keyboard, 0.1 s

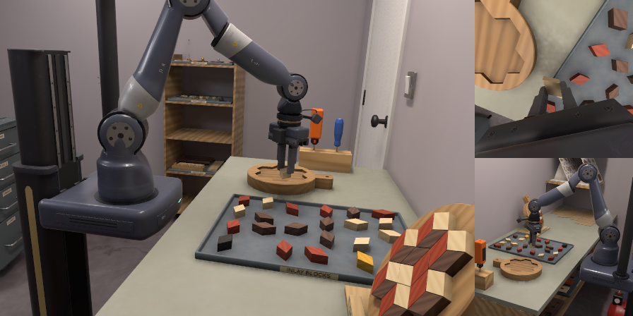R 146 296 989, 0 100 0, 60 0 -80, 28. Base. Camera 404, 1 27 96, 100 -4 0

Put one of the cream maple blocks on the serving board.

> d9 w22 q1 x28
